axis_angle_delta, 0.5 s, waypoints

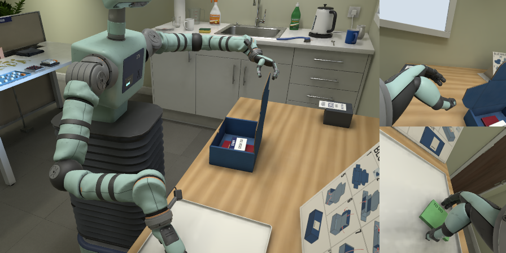R 458 -578 16, 1 -1 -100, 73 -69 1, 68, tips 13 -1 105, 18 79 105, 3 80 105. L 612 250 232, 6 -81 -58, -100 -7 1, 43, tips 13 -12 104, 17 -67 105, 3 -68 105. Base. Camera 615 -1030 658, -23 85 -48, 97 26 -1

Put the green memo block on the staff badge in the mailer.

right position: 0.0 0.0 -0.1; rotation: -0.72 -0.64 0.26 0.1; gripper: 6.0; thumb: 0.0 0.3 0.0; index: 0.0 -0.6 0.0; middle: 0.0 -0.5 0.0
left position: 0.0 0.0 0.0; gripper: 4.3; thumb: 0.0 0.0 0.0; index: 0.0 0.0 0.0; middle: 0.0 0.1 0.0
base: 0.0 0.0 0.0
